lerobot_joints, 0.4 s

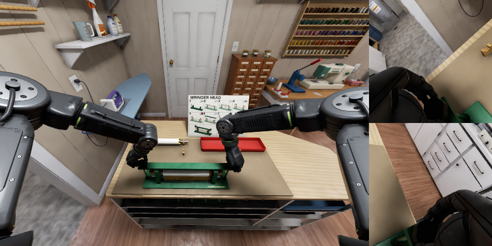R joints 109 30 -134 97 117 -81 -158, 447 -208 167, 13 7 -99, -86 -48 -15, 29, tips 13 17 104, 20 60 105, 5 59 105, -9 36 47, -18 35 43. L joints 114 27 -139 112 91 -76 166, 449 203 167, 0 -15 -99, 1 -99 15, 29, tips 12 -18 104, 20 -59 105, 4 -59 105, -9 -36 47, -19 -35 43. Torso joints 810. Base. Camera 139 2 669, 76 1 -65, 1 -100 0
{"right_j1.pos": 108.7, "right_j2.pos": 30.2, "right_j3.pos": -134.3, "right_j4.pos": 96.7, "right_j5.pos": 117.0, "right_j6.pos": -81.2, "right_j7.pos": -158.4, "right_grip.pos": 36, "right_thumb_x.pos": 12.5, "right_thumb_y.pos": 17.2, "right_thumb_z.pos": 104.1, "right_index_x.pos": 19.6, "right_index_y.pos": 59.5, "right_index_z.pos": 104.9, "right_middle_x.pos": 4.6, "right_middle_y.pos": 58.7, "right_middle_z.pos": 105.0, "right_ring_x.pos": -8.6, "right_ring_y.pos": 36.0, "right_ring_z.pos": 46.8, "right_little_x.pos": -18.5, "right_little_y.pos": 35.4, "right_little_z.pos": 42.8, "left_j1.pos": 114.2, "left_j2.pos": 27.4, "left_j3.pos": -138.7, "left_j4.pos": 111.9, "left_j5.pos": 91.0, "left_j6.pos": -76.4, "left_j7.pos": 166.2, "left_grip.pos": 36, "left_thumb_x.pos": 12.0, "left_thumb_y.pos": -17.7, "left_thumb_z.pos": 104.3, "left_index_x.pos": 19.5, "left_index_y.pos": -59.4, "left_index_z.pos": 105.3, "left_middle_x.pos": 3.6, "left_middle_y.pos": -59.4, "left_middle_z.pos": 105.4, "left_ring_x.pos": -8.9, "left_ring_y.pos": -35.7, "left_ring_z.pos": 46.9, "left_little_x.pos": -18.5, "left_little_y.pos": -35.5, "left_little_z.pos": 42.9, "t1.pos": 809.6, "forward.pos": 0.0, "left.pos": 0.0, "turn_left.pos": 0.0}

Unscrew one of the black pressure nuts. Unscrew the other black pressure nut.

{"right_j1.pos": 108.1, "right_j2.pos": 32.9, "right_j3.pos": -134.2, "right_j4.pos": 93.7, "right_j5.pos": 125.5, "right_j6.pos": -77.7, "right_j7.pos": -143.2, "right_grip.pos": 45, "right_thumb_x.pos": 12.3, "right_thumb_y.pos": 14.3, "right_thumb_z.pos": 104.1, "right_index_x.pos": 19.6, "right_index_y.pos": 62.3, "right_index_z.pos": 104.9, "right_middle_x.pos": 4.6, "right_middle_y.pos": 61.5, "right_middle_z.pos": 105.1, "right_ring_x.pos": -8.9, "right_ring_y.pos": 35.3, "right_ring_z.pos": 47.4, "right_little_x.pos": -18.1, "right_little_y.pos": 35.5, "right_little_z.pos": 42.9, "left_j1.pos": 117.0, "left_j2.pos": 28.9, "left_j3.pos": -141.9, "left_j4.pos": 118.6, "left_j5.pos": 78.2, "left_j6.pos": -70.9, "left_j7.pos": 152.0, "left_grip.pos": 44, "left_thumb_x.pos": 12.2, "left_thumb_y.pos": -14.1, "left_thumb_z.pos": 104.4, "left_index_x.pos": 19.7, "left_index_y.pos": -63.1, "left_index_z.pos": 105.5, "left_middle_x.pos": 3.6, "left_middle_y.pos": -61.1, "left_middle_z.pos": 105.6, "left_ring_x.pos": -8.6, "left_ring_y.pos": -35.5, "left_ring_z.pos": 47.0, "left_little_x.pos": -18.1, "left_little_y.pos": -35.1, "left_little_z.pos": 42.8, "t1.pos": 809.1, "forward.pos": 0.2, "left.pos": -0.1, "turn_left.pos": 0.0}
